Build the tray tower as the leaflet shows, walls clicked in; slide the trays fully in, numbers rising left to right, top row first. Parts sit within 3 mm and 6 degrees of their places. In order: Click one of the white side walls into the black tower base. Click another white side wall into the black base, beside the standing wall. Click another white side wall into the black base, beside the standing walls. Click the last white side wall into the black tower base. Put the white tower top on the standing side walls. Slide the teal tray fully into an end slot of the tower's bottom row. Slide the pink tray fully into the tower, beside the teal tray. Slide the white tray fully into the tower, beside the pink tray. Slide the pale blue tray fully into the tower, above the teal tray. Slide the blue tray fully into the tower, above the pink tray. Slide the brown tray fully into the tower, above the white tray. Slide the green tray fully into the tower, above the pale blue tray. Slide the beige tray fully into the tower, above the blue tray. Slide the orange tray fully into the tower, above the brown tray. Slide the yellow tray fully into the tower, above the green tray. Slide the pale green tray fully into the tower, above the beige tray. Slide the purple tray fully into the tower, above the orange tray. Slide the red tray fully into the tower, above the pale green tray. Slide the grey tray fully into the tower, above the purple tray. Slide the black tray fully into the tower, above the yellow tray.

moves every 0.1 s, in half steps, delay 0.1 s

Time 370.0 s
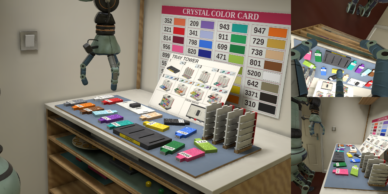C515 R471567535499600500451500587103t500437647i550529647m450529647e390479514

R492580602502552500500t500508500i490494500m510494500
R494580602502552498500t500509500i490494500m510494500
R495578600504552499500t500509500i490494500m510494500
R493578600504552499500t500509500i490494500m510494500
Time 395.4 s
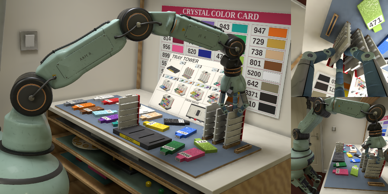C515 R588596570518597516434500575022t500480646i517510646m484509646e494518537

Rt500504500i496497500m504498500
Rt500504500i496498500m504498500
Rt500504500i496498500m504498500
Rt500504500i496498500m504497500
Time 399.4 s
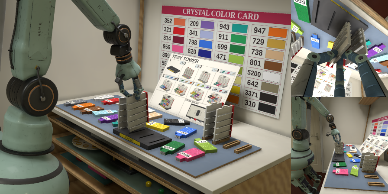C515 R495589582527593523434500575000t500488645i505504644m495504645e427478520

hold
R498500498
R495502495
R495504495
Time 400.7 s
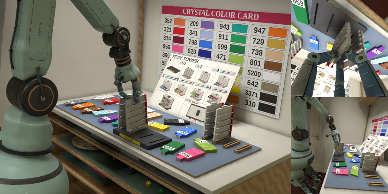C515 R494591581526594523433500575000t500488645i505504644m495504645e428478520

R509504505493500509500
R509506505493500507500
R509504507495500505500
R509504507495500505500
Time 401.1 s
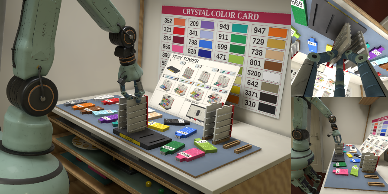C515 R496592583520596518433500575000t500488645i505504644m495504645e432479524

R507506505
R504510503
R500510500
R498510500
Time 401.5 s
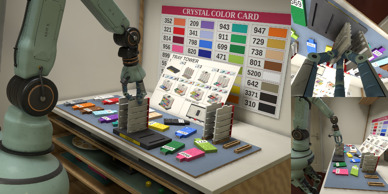C515 R497594584518597516433500575000t500488645i505504644m495504645e435480527

R500514500
R500518500
R500520500
R500516500
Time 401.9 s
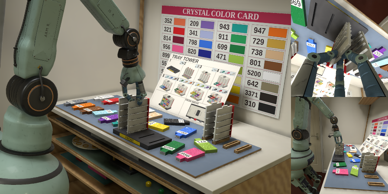C515 R497595584518597517433500575000t500488645i505504644m495504645e435480527

R500500500
hold
hold
hold
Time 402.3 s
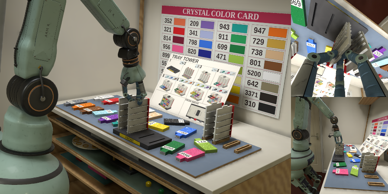C515 R497595584518597516433500575000t500488645i505504644m495504645e435480527

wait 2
Rt500514492i483490488m517489487
R500500500t500499500i499500500m501500500
R500498500t500498500i502501500m498501500
R500498498t500496500i503502500m497502500
R500498498t500490500i510505500m488506500
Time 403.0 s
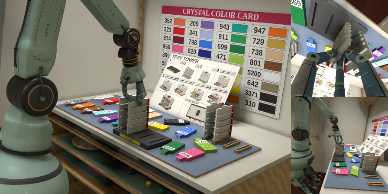C515 R497594584518597516433500575004t500486646i506505645m494505646e435480527

R500496500t500489500i512506501m487506500
R500490500t500495501i512505502m488505501
R502482500500502500500t500499501i507503502m494503501
R510468501500506502500i503501501
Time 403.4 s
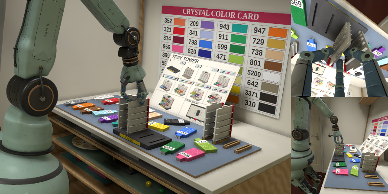C515 R497593584518597516433500575028t500476646i517511646m482511646e434480526

R522456501502510502500
R551452497504514503500
R580456491504516503500
R607470484502512502500
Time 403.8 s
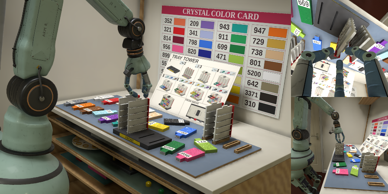C515 R503584583518597516439498579031t500477647i520512647m480512647e434479525

R628484481500506500500
R633496484498500498500
R637504488498496498500
R636508492499492496500
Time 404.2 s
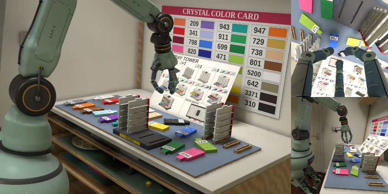C515 R529580580517597516443496582031t500477647i520512647m480512647e448484532

R636512494499490496500
R634512494497490496500
R630514495499492496500
R607518496499492496500
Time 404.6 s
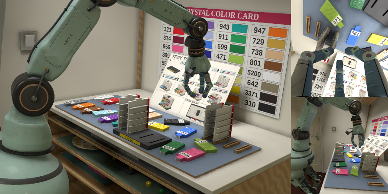C515 R559582577517597516438498578031t500477647i520512647m480512647e470496537

R581520497499494496500
R548518500
R522516501
R506508501
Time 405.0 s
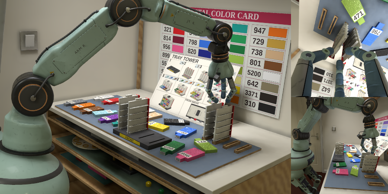C515 R577586576517597516434500575031t500477647i520512647m480512647e485509539

hold
hold
R501506504
R505510509
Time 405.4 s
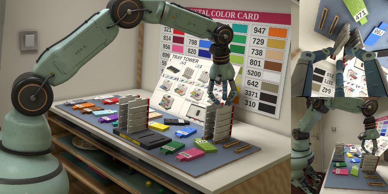C515 R578587576518597516434500575031t500477647i520512647m480512647e485509539

R505518511
R505524511
R503528506502498500500
R501528504
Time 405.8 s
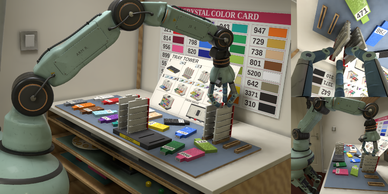C515 R579591578518597516435500576031t500477647i520512647m480512647e487512541

R500522500500500500500
R500514500
hold
R500502500
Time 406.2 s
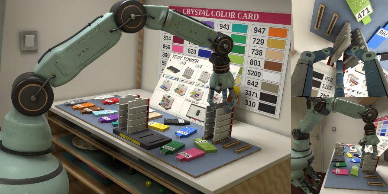C515 R579596579518597516434500575031t500477647i520512647m480512647e488513541

hold
hold
Rt500505500i495497500m505497500
hold
Rt500505500i495497500m505497500
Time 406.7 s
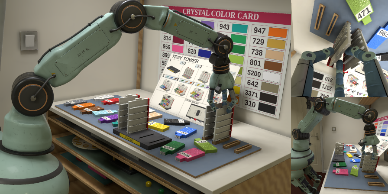C515 R579596579518597516434500575026t500479647i518511647m481511647e488513541

Rt500505500i495497500m505497500
Rt500505500i495497500m505497500
Rt500505500i495497500m505497500
Rt500505500i495497500m505497500
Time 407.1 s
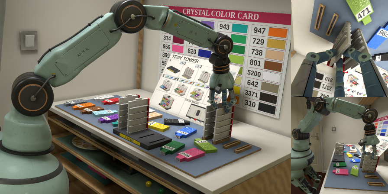C515 R579596579518597516434500575013t500485647i512507647m487508647e488513541

Rt500505500i495497500m505497500
Rt500500499i499499499m506496499
Rm506496499
Rt500509496i491494495m508494495
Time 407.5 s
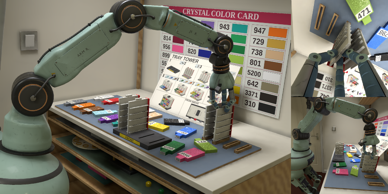C515 R579596579518597516434500575008t500486647i509506647m491506648e488513541

Rt500520490i477486485m521487484
Rt500529483i468481473m530481471
Rt500530480i468480470m532480468
R500498500
R500492500
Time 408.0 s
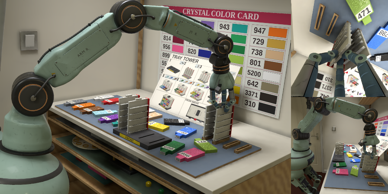C515 R579596579518597516434500575001t500489646i505505646m495505646e488513541

R496484497
R481474489502504500500
R465466477502510500500
R437462459504516501500
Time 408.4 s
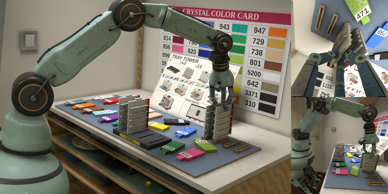C515 R578593578518597517435499576001t500489646i505505646m495505646e486510540

R414462446506518501500i469480470
R399468444506516501500
R387474453506512501500
R378484474502498498500
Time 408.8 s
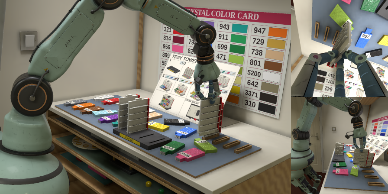C515 R561585568521596518445496583001t500489646i505505645m495505646e469494533

R374492493499482496500
R371500511495472493500
R370504523495468491500
R374508525499478492500
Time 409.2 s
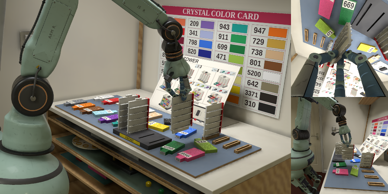C515 R533583566524595520437499578001t500489646i505505645m495505646e445482528

R382512523503492496500
R409518516504504499500
R438522512506510501500
R469520508506508503500
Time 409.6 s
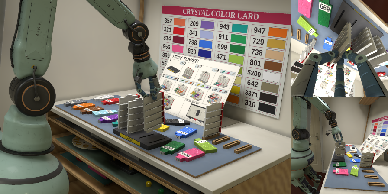C515 R509586571527593523431502573000t500489646i505505645m495505646e428478521

R490514503
R498508500
hold
R500500500
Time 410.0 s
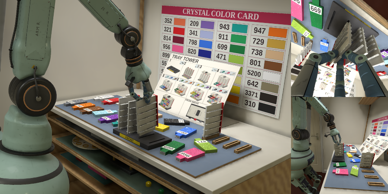C515 R505589572527593524434500575000t500489646i505505645m495505646e427478521

hold
hold
R501502496
R499502492
R499504492
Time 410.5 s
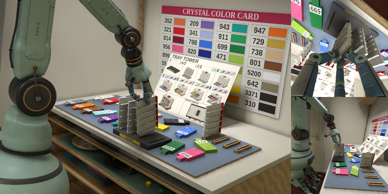C515 R505589571527593524434500575000t500489646i505505645m495505646e427478521

R501508496
R500512500
hold
hold
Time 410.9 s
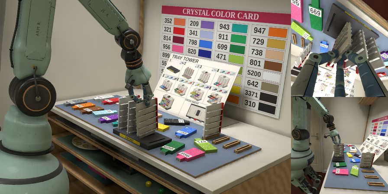C515 R505591570527593524434500575000t500489646i505505645m495505646e428478521

hold
R500500500498500502500
R503502504495500505500
R507504507493500507500
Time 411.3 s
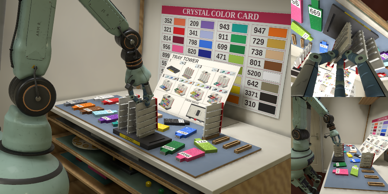C515 R504591570526594523434500575000t500489646i505505645m495505646e428478521

R509506507491500507500
R509504507493500507500
R507504507495500507500
R507504507495500505500
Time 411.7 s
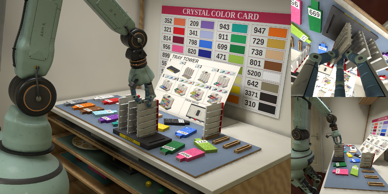C515 R506592572520596518434500575000t500489646i505505645m495505646e433479524

R505508505
R504508503
R500510500
R500512500
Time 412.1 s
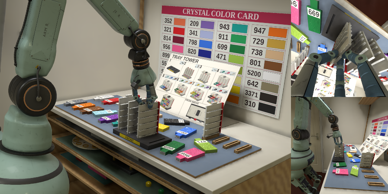C515 R507594573519597516434500575000t500489646i505505645m495505646e436480526

R500514500
R500520500
hold
R502500500500500500500
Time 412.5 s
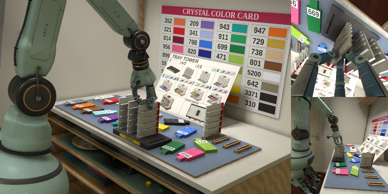C515 R507595573519597517434500575000t500490646i504505645m495505646e437480526

R500500500
hold
hold
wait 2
R500502500498500502500t500527482i470480472m530481471
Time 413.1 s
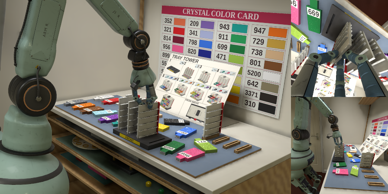C515 R507594573519597517434500575000t500490646i505505645m495505646e436480526

Rt500514493i484490489m516489489
R500500500t500499500i500500501m500500501
Rt500498500i502501500m498501500
R500498500t500496499i503502499m497502499
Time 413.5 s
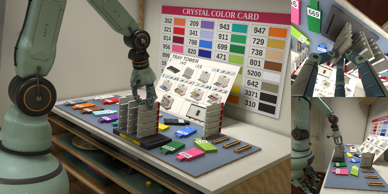C515 R507594573519597516434501575004t500488647i506506647m493506647e436480526

Rt500489499i511505499m489505499
R500496500t500486500i513505501m488505500
R500490500t500493500i511504501m489504500
R502482500t500499501
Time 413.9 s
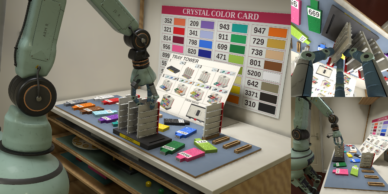C515 R507593573519597516434501575026t500476646i516511646m484511646e436480526

R510470503502506500500
R523460511502510502500
R552456521502512502500
R579458527502514502500
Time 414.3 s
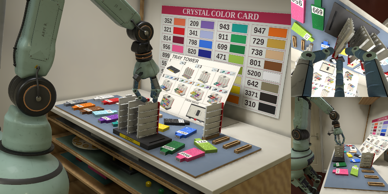C515 R511586574519597516438499578031t500477647i520512646m480512646e435480525

R603472528502506502500
R622484526500496500500
R630494523498490498500
R632500522497486496500
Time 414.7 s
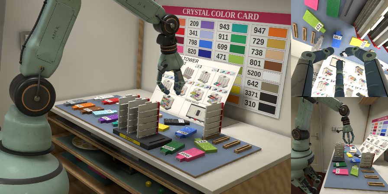C515 R535580580517597516439498579031t500477647i520512646m479512646e449484532

R630508523499488496500
R622516524500492498500
R600524521500498498500
R576528518
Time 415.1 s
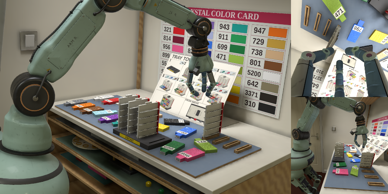C515 R562583585516597516433499574031t500477647i520512646m479512646e472498540

R543522512
R518516504500502498500
R506508501
hold
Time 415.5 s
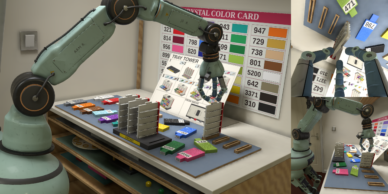C515 R570587587517597515434500575031t500477647i520512646m479512646e481507543

hold
hold
R499508504
R501518508502500500500
R503528508
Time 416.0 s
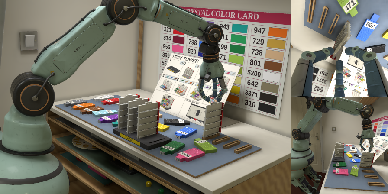C515 R570588587518597515434500575031t500477647i520512646m479512646e481507544

R501534506
R500530502
R500520500
R500510500
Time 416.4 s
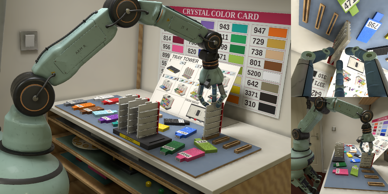C515 R571595588517597516434499575031t500477647i520512646m479512646e483509545

hold
hold
hold
Rt500506499i496497500m504498500
hold
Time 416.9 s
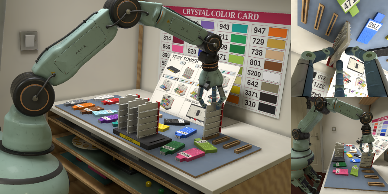C515 R571596588517597516434499575031t500477647i520512646m479512646e483510545

Rt500505500m504498500
Rt500504500i496497500m504498500
Rt500504500i496498500m504498500
Rt500505500i496498500m504497500
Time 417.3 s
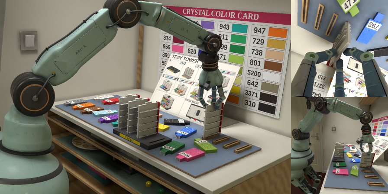C515 R571596588518597516434499575018t500484646i515509647m484510646e483510545

Rt500504500i496498500m504497500
Rt500504500i496497500m504497500
Rt500499500i496497500m504497500
Rt500499500i500500499m505497500
